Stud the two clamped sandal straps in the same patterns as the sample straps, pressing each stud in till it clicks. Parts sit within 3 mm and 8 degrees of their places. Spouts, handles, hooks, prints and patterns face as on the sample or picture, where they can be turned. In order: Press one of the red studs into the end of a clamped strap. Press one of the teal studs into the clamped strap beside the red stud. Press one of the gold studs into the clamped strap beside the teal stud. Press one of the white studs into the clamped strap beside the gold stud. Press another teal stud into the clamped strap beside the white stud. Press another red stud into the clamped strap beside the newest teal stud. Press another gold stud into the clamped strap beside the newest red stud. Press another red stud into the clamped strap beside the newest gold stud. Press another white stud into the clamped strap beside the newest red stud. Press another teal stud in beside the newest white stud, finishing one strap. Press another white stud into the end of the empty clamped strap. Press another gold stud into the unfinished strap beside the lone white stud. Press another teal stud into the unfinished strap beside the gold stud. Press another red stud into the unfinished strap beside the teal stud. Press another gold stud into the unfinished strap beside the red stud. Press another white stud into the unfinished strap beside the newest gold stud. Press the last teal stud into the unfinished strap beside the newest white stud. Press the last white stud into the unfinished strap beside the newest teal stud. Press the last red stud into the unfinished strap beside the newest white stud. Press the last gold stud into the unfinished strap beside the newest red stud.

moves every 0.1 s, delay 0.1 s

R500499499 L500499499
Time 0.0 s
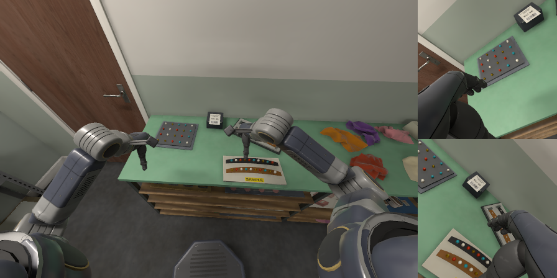C549 R534611341500600500496500600096t515488623i521606624m504606625r487607622l472604602e601596289 L441613330500600500504500400096t515512623i521394624m504394625r487393622l472396602e392607263 E498548

B501500504
B505500514
R500500499 L500500499 B510500527
B514501540
B518501551
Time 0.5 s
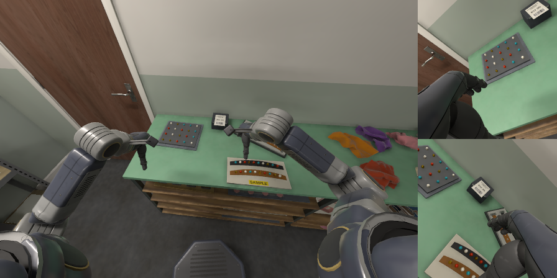C549 R534611341500600500496500600096t515488623i521606624m504606625r487607622l472604602e602596286 L440613331500600500504500400096t515512623i521394624m504394625r487393622l472396602e392607265 E498548

B522501560
B524501566
B525502571
B526502573
B525502572
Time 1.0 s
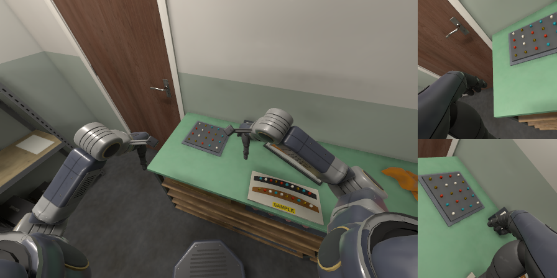C549 R534611341500600500496500600096t515488623i521606624m504606625r487607622l472604602e601596289 L441613330500600500504500400096t515512623i521394624m504394625r487393622l472396602e391607263 E498548

B524502568
B522502562
B519501554
B515501544
B511500532
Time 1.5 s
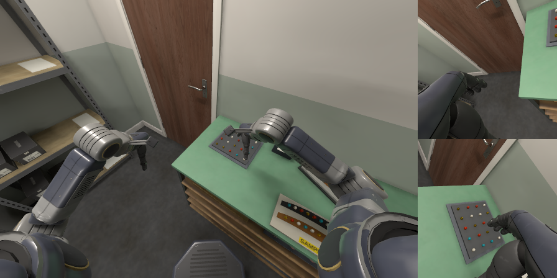C549 R534611340500600500496500600096t515488623i521606624m504606625r487607622l472604602e601596288 L441613330500600500504500400096t515512623i521394624m504394625r487393622l472396602e392607263 E498548

B507500519
hold
hold
B500500500
R500502499 L500502499
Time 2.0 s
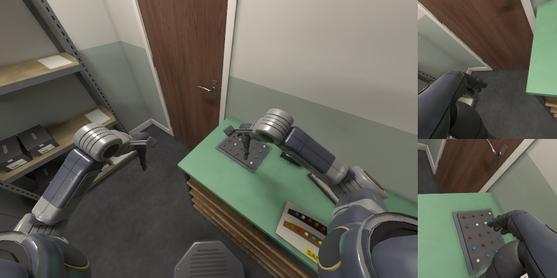C549 R534611341500600500496500600096t515488623i521606624m504606625r487607622l472604602e601596289 L441613330500600500504500400096t515512623i521394624m504394625r487393622l472396602e392607264 E498548

R500508500e499507501 L500508500e500507501
R500514500e500515501 L500514500e500515502
R500519499e500520501 L500519499e500520501
R500523499e500523499 L500523499e501523498
R500525498e500524498 L500525499e502524497
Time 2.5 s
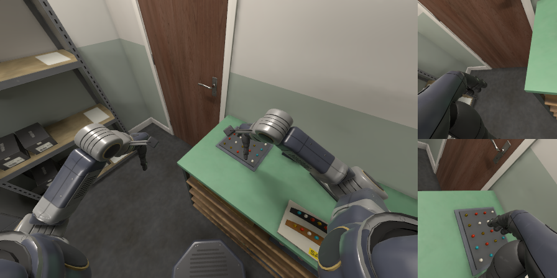C549 R534612341500600500496500600096t515488623i521606624m504606625r487607622l472604602e601595288 L441614330500600500504500400096t515512623i521394624m504394625r487393622l472396602e392606263 E498548

R500522498e500522499 L500522499e501522499
R500519499e500520501 L500519499e500520501
R500519499e499520501 L500519499e499519501
R500521499e500521500 L501521499e500520500
R500520499e500520500 L501520499e500520500
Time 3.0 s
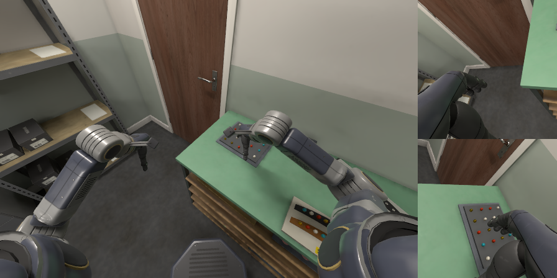C549 R534613341500600500496500600096t515488623i521606624m504606625r487607622l472604602e601597288 L441615331500600500504500400096t515512623i521394624m504394625r487393622l472396602e392608262 E498548

R501518499e500519501 L500518498e500519501
R501518499e500519501 L500518498e500519501
R500519499e499520501 L500519499e500520501
R500519499e499520501 L500519499e500520501
R500517499e500518502 L500517499e499518503
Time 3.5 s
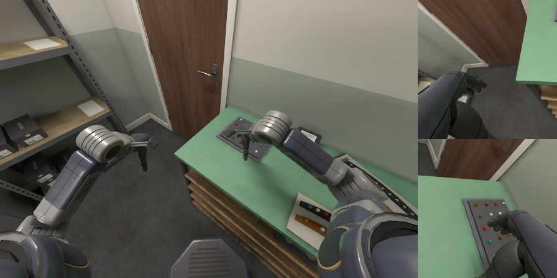C549 R534613341500600500496500600096t515488623i521606624m504606625r487607622l472604602e601597288 L441615330500600500504500400096t515512623i521394624m504394625r487393622l472396602e392608262 E498548

R500511499e500514504 L500511499e498514506
R500504499 L500504499
hold
hold
hold
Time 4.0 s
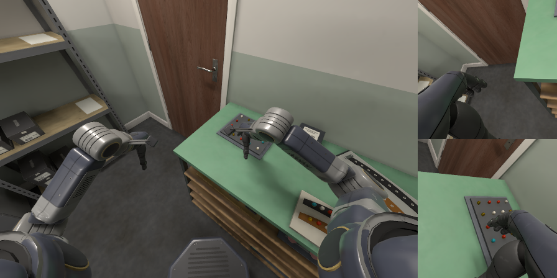C549 R534611341500600500496500600096t515488623i521606624m504606625r487607622l472604602e601595289 L441613330500600500504500400096t515512623i521394624m504394625r487393622l472396602e392606264 E498548

hold
E499500
E485500
E457500
E423500
E393500
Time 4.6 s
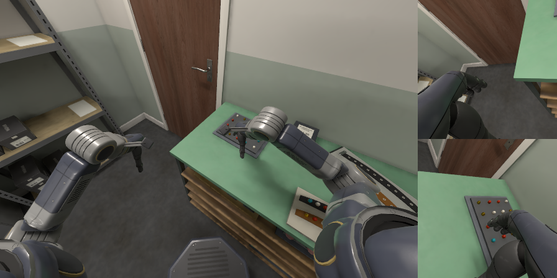C549 R523611344500600500486500599096t515488623i521606624m504606625r487607622l472604602e594595299 L431613324500600500514500401096t515512623i521394624m504394625r487393622l472396602e389606252 E492548

E377500
E377500
R501500499 E393500
E424500
hold
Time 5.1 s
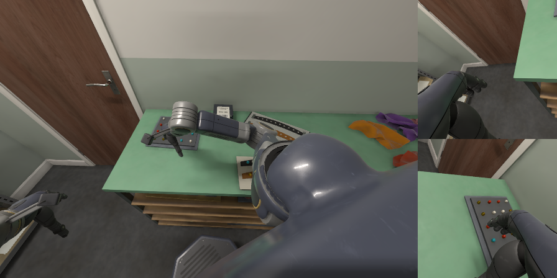C549 R449611334500600500428500569096t515488623i521606624m504606625r487607622l472604602e533595343 L388613262500600500572500430096t515512623i521394624m504394625r487393622l472396602e399607180 E454548

hold
hold
hold
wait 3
Rm500499500
Ri498500500m500488501r500494501l500499500
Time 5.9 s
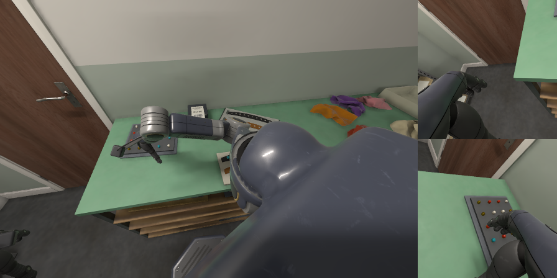C549 R443611331500600500424500565096t515488623i521606624m504606625r487607622l472604602e526596345 L386613255500600500576500435096t515512623i521394624m504394625r487393622l472396602e402607174 E450548

Ri496500500m500457488r500467498l502482507
Ri495500500m502443464r502439474l505451500
Rm502459455r502447453l507439474
Ri498500500m502482467r504472453l505458452
Rr501494474l503486463
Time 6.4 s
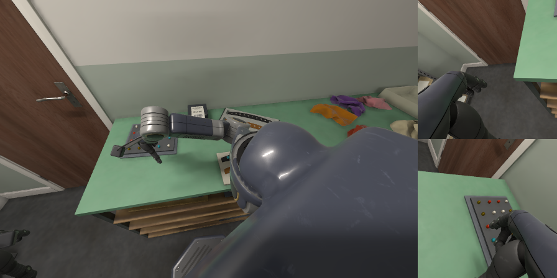C549 R443611331500600500424500565072t515488623i516604624m506545581r490541578l478538578e526596345 L386613255500600500576500435096t515512623i521394624m504394625r487393622l472396602e402607174 E450548

Rm500498493r500499492l500500482
Rr500500498l500501496
R500500502500501500500t500507501i500493501r500501496l501501497
R499502507500504500500t500512501i500489501
R498504514500506500500t500513501i500488501
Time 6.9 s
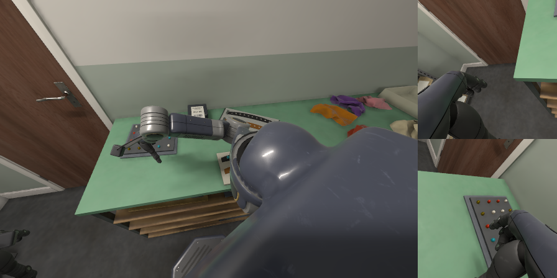C549 R442611333500600500426500567061t515495624i515598625m506543575r490540567l479539560e526596345 L386613255500600500576500435096t515512623i521394624m504394625r487393622l472396602e402607174 E450548

R497506521500506500500t500511497i500486491
R496508528500507500500t500511491i500486486
R496510532500508500500t501513483i501489484
R495511533501508500500i501490491
R495511533501508501500t500511491i501490496e501499500
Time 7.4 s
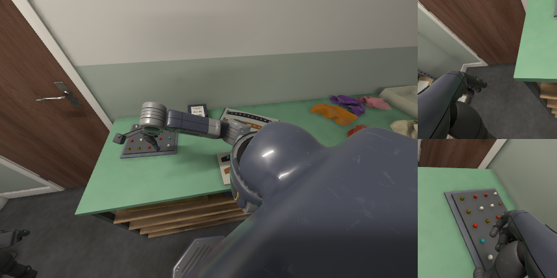C549 R439616348501600500436500577030t517515609i516576608m506543575r490540566l479539560e527597344 L386613255500600500576500435096t515512623i521394624m504394625r487393622l472396602e402607174 E450548

R495511532500508501500t501510497i501494499e499498501
R495512533500509500500t501510499i501495500e496499500
R494514532501509500500t500504500i500499500e494500500
R494515531501508501500t500502498i501492497m500500498r500500498l500500499
R496516530501508500500t500499500i500497500m500501500r500499500l499500500
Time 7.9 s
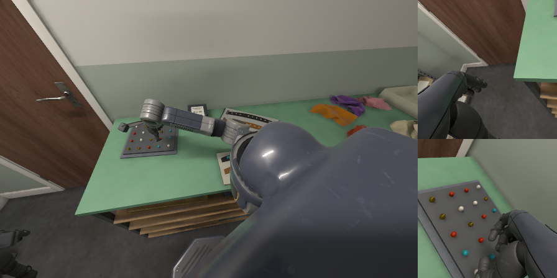C549 R436625369500600500450500587013t517526606i518565606m506543573r490540565l479539559e525597344 L386613255500600500576500435096t515512623i521394624m504394625r487393622l472396602e402607174 E450548

R496519529500508500500t500501500l500500501 L501499500
R496521525500507501500t500504499i500496499m501500500r500501500l501500500
R497522520501506501500t501512496i502489495m500500497r500500497l501500497
R498520513501505500500t501500501i500501501m500500501r500501500l501500500
R500516506t500497502r500500501l500500501
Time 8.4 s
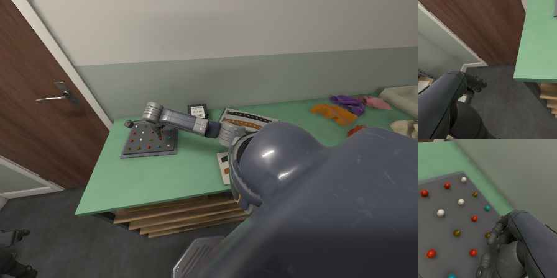C549 R434637380500600500461501592006t518531605i518562606m506543573r490540565l479539559e521599342 L386613255500600500576500435096t515512623i521394624m504394625r487393622l472396602e402607174 E450548

R501509502m500500502e500501499
R501503500e501498501
hold
hold
hold
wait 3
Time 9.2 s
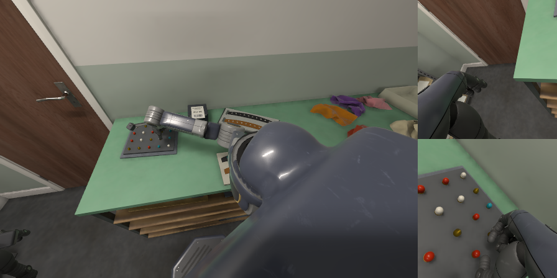C549 R434639380500600500461500592012t517528606i518566608m506544574r490540566l479539560e522599342 L386613255500600500576500435096t515512623i521394624m504394625r487393622l472396602e402607174 E450548

R501498499
hold
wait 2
R501501499
R500503499
R500504499
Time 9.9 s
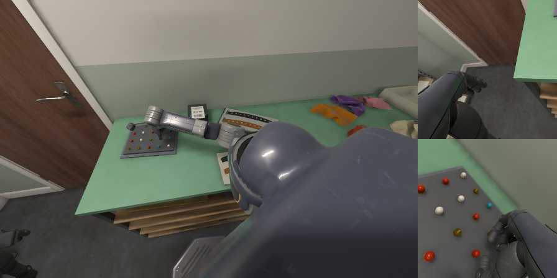C549 R434639380500600500461500592012t517528606i518566608m506544574r490540566l479539560e522600342 L386613255500600500576500435096t515512623i521394624m504394625r487393622l472396602e402607174 E450548

R500504498
R501504498
R501505499
R501505499
R500504499
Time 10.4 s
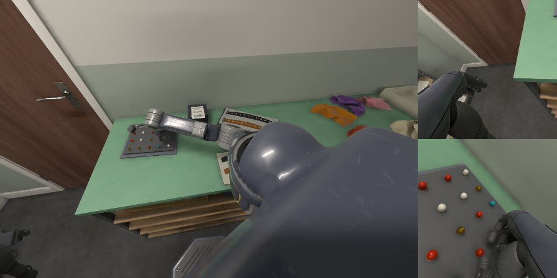C549 R434642380500600500461500592012t517528606i518566608m506544574r490540566l479539560e522601341 L386613255500600500576500435096t515512623i521394624m504394625r487393622l472396602e402607174 E450548

R500504499
R501504499
R501504499
R501504500
R501504499
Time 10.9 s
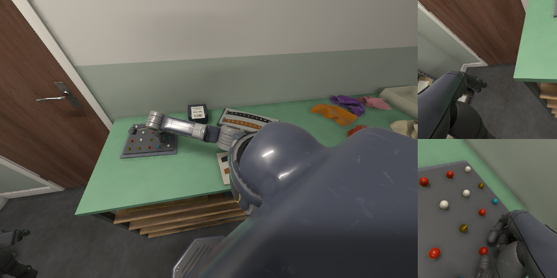C549 R434645380500600500461500592012t517528606i518566608m506544574r490540566l479539560e522602341 L386613255500600500576500435096t515512623i521394624m504394625r487393622l472396602e402607174 E450548

R501503499
R501502500
R501502500
R501502499
R500502499
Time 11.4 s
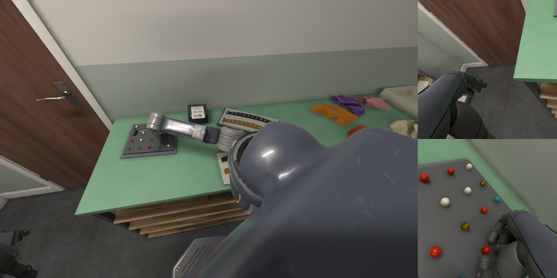C549 R434646380500600500461500592012t517528606i518566608m506544574r490540566l479539560e522603340 L386613255500600500576500435096t515512623i521394624m504394625r487393622l472396602e402607174 E450548

R500502499
R501502499
R501503499
R501504499
R501499499500500500500
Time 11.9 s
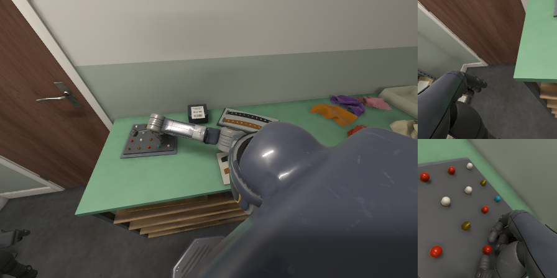C549 R433647380500600500461500592011t517528606i518566607m506544574r490540566l479539560e522603340 L386613255500600500576500435096t515512623i521394624m504394625r487393622l472396602e402607174 E450548

Ri499501501
hold
hold
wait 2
R501498500t500502500i500499500
R501497499t500503499i500497499m500500499r500500499l500500499
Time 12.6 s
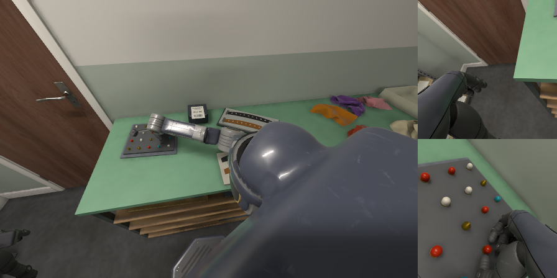C549 R434646380500600500461500592011t517529606i517565608m506543574r490540566l479539560e522603340 L386613255500600500576500435096t515512623i521394624m504394625r487393622l472396602e402607174 E450548

R500497499t501505498i501495498m500500497r500500497l500500498
Rt501507497i501493497m500500497l501500497
Rt500502501i500496501m500500501r500500501l500500501
R501499500t499500502i500497502l500500502
Rt499495502i500497502
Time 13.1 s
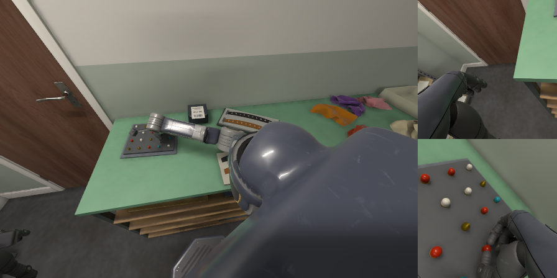C549 R434646380500600500461500592003t517533606i518559608m506543573r490540565l479539559e522603340 L386613255500600500576500435096t515512623i521394624m504394625r487393622l472396602e402607174 E450548

Ri501495500r500500501
Rt500497500i501495500
Ri500497500
Rt501503499i500498499
Rt501506498i501496497m500500497r500500497l500500498
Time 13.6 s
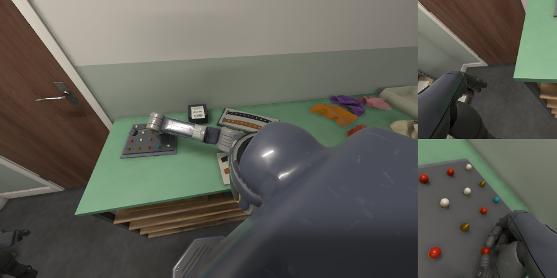C549 R434646380500600500461500592004t517530606i519555608m506543574r490540566l479539559e522603340 L386613255500600500576500435096t515512623i521394624m504394625r487393622l472396602e402607174 E450548

Rt501508497i501494496l501500497
Rm500500497r500500497
Rt500506497i502491495m500500497r500500497l501501497
Ri502492495m500500497r500500497
Rm500500497r500500497l500500498
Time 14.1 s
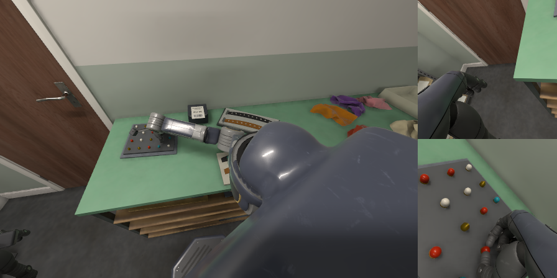C549 R434646380500600500461500592001t518533606i520556609m506544568r490540561l479540555e522603340 L386613255500600500576500435096t515512623i521394624m504394625r487393622l472396602e402607174 E450548

Rm500500497r500500497l500500498
hold
Rm500500497r500501498l500501498
hold
hold
R501490499m500501498r499501499l500501499
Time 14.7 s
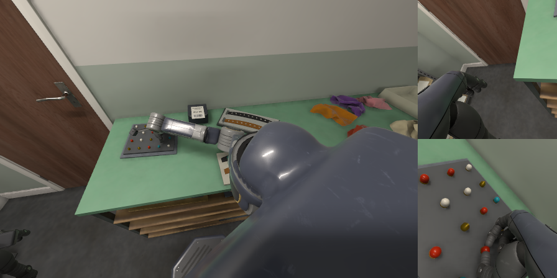C549 R434646380500600500461500592001t518533606i519556609m506544564r491541558l479541552e522603340 L386613255500600500576500435096t515512623i521394624m504394625r487393622l472396602e402607174 E450548

R504481500
R517475503500503500500
R532475506500505500500m500501500r500501499
R543483508500506500500e530500499
R550493510500507500500e536504494
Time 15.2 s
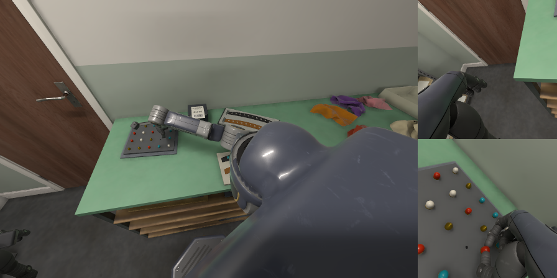C549 R446635382500600501467499594002t518533607i519556609m506545563r490542556l478542551e531602341 L386613255500600500576500435096t515512623i521394624m504394625r487393622l472396602e402607174 E450548

R553499510499507500500e536507489
R553500510499507500500e535507486
R552499510500508500500e533506485
R552500510500508499500
R552500510500508499500
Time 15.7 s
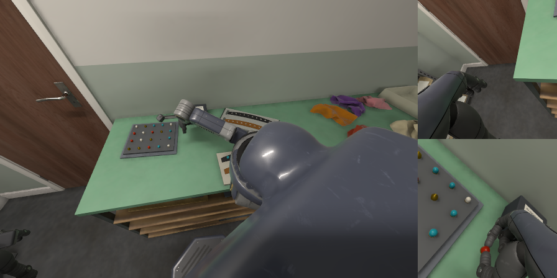C549 R472635388499600500480500598002t518533607i519556609m506545563r490542556l478542551e550606332 L386613255500600500576500435096t515512623i521394624m504394625r487393622l472396602e402607174 E450548

R552499510500509500500
R553499510500509500500e525502482
R553499511500509499500e524500482
R552500511500509499500e521500482
R552500510500509500500e519500482
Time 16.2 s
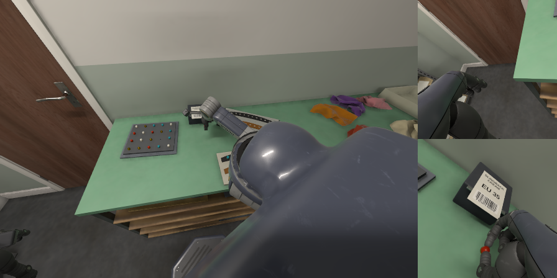C549 R504635395500600500498500600002t518533607i519556609m506545563r490542556l478542551e564608321 L386613255500600500576500435096t515512623i521394624m504394625r487393622l472396602e402607174 E450548

R552499510500509500500e517500483
R552499510500509500500e515499485
R552499510500508500500e514498486
R553499510500508499500e513497487
R553499510500509499500e510498489
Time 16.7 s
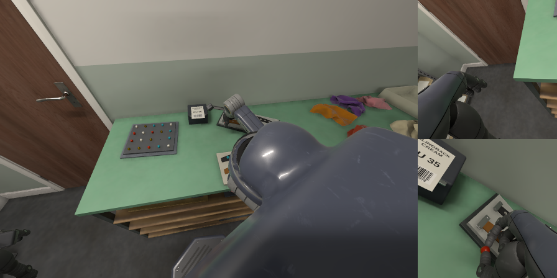C549 R531635400500600500513500599002t518533607i519556609m506545563r490542556l478542551e573607312 L386613255500600500576500435096t515512623i521394624m504394625r487393622l472396602e402607174 E450548

R552499511500509500500e501506491
R552499510500508500500e492513494
R552499510500507499500e487514497
R552499510501507499500e487511501
R552500510501507500500e488507505
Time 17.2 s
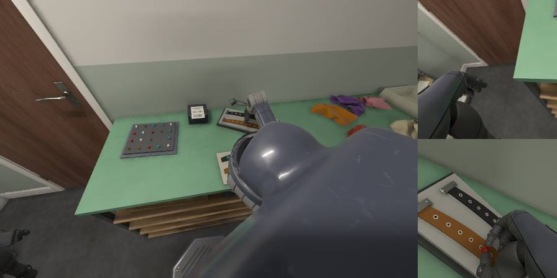C549 R563635407500600500530500596002t518533607i519556609m506545563r490542556l478542551e569612310 L386613255500600500576500435096t515512623i521394624m504394625r487393622l472396602e402607174 E450548

R552499510500507500500e489503510
R551499509500506499500e491499513
R549502509e500493511
R544504509
R532506506
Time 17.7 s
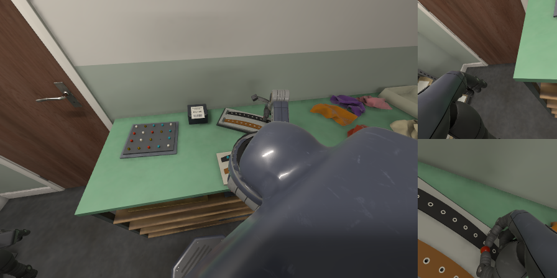C549 R590636412500600499537501593002t518533607i519556609m506545563r490542556l478542551e568609316 L386613255500600500576500435096t515512623i521394624m504394625r487393622l472396602e402606174 E450548

R518508503501500500500
R507505500
R502501499
R500499499
hold
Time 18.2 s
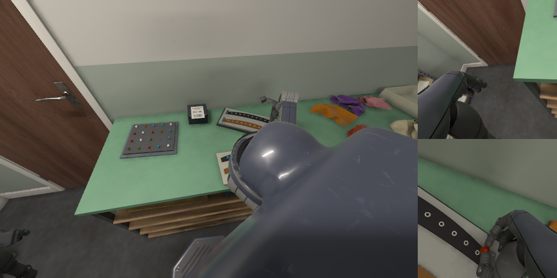C549 R595639413500600500537500593002t518533607i519556609m506545563r490542556l478542551e568608316 L386613255500600500576500435096t515512623i521394624m504394625r487393622l472396602e402606174 E450548

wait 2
R499502499
R499505500
R499506500
R500505499
R500504498
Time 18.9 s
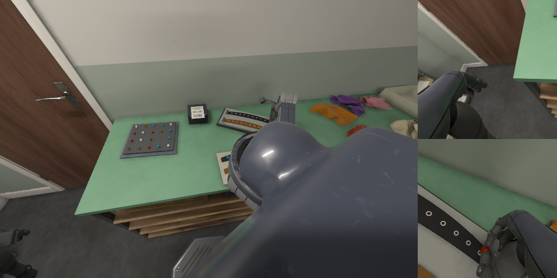C549 R595641414500600500537500593002t518533607i519556609m506545563r490542556l478542551e568609316 L386613255500600500576500435096t515512623i521394624m504394625r487393622l472396602e402606174 E450548

R500503498
R500501499
R500500499
hold
hold
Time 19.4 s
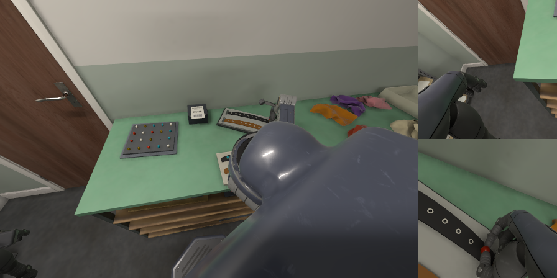C549 R595643414500600500537500593002t518533607i519556609m506545563r490542556l478542551e567610316 L386613255500600500576500435096t515512623i521394624m504394625r487393622l472396602e402606174 E450548

R500500499t501511494i502486491m500499501r500501501
R500501499t502518489i504480486
R500502499t502521487i504478484r500501500
R500502499t502522486i505477483
R500504498m500501499
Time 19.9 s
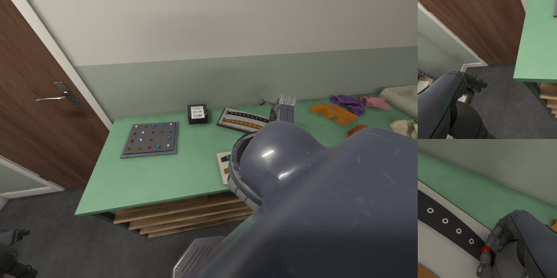C549 R595643414500600500537500593002t518533607i519556609m506544564r490543557l478542551e567610316 L386613255500600500576500435096t515512623i521394624m504394625r487393622l472396602e402606174 E450548

R500506498
R500509498
R500511498
R500514498
R500516499
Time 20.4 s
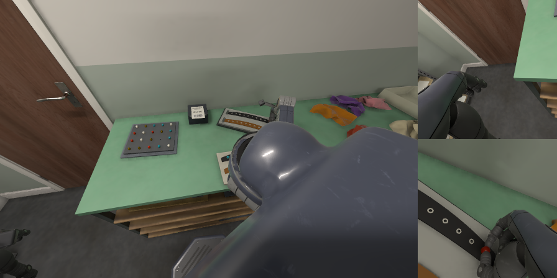C549 R595644415501600502537498593002t518534607i519556609m506545563r490543557l478542551e567610317 L386613256501600500576500435096t515512623i521394624m504394625r487393622l472396602e402607175 E450548

hold
R500516498
hold
hold
R500517498
R500519498
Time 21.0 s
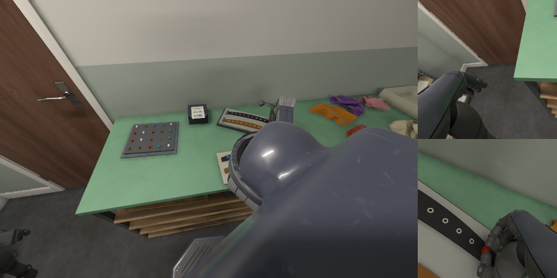C549 R595644415501600502537498593002t517534606i519556609m506545563r490543557l478542551e567610317 L386613256501600500576500435096t515512623i521394624m504394625r487393622l472396602e402607175 E450548

R500520499
R500521499
hold
hold
R500514499t501512494i502487493
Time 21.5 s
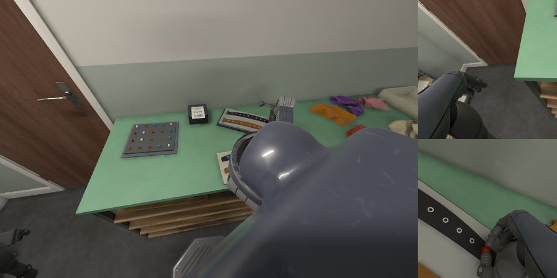C549 R596644415501600502537498593002t517534606i519556609m506545563r490543557l478542551e567610317 L386613256501600500576500435096t515512623i521394624m504394625r487393622l472396602e402607176 E450548

R500508499t500500501i500499500
R500503499t499498500i499501500
R500497499t499496501i498503500
R500487499t500495500i499504500
R499477498
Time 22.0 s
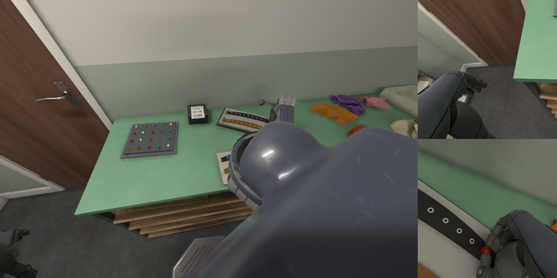C549 R595640414500600500537500593008t517529607i518560609m506545563r490543557l478542551e567609316 L386613255500600500576500435096t515512623i521394624m504394625r487393622l472396602e401606174 E450548

R494465497500498500500t500501499i499504499m500499505r500498503l500499503e508489503
R487458497500495500500t500503500m500499506r500499503
R472464496500493500500m500500506r500498506l501498506
R457475494500493500500m500500506r500499505
R449488493500493500500m500499505r500499505l500500503
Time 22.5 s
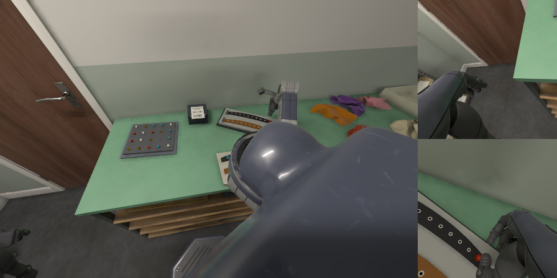C549 R579624412501600500527500596007t517531607i518563608m506544571r490541563l479539558e568607318 L386613255500600500576500435096t515512623i521394624m504394625r487393622l472396602e402607174 E450548

R447496492500493500500m500500502r500500502l500500502
R447499492499492501500i500499500m500500502r500500502e490510499
R447499492499492501500e491507500
R447499492500492501500
R447500492500491500500
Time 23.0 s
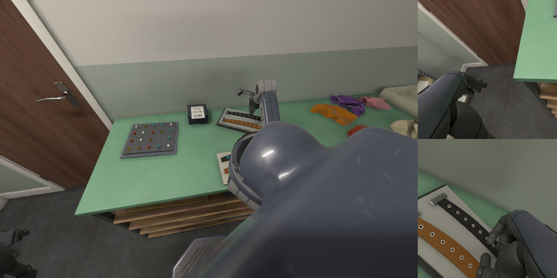C549 R550623408500600500512500599007t517531607i518562608m507544574r490541566l479539559e562613317 L386613255500600500576500435096t515512623i521394624m504394625r487393622l472396602e402607174 E450548

R447500492500491500500
R446500492500491501500
R447499492500491501500
R447499493500491500500e488499510
R447499493500491500500e488497511
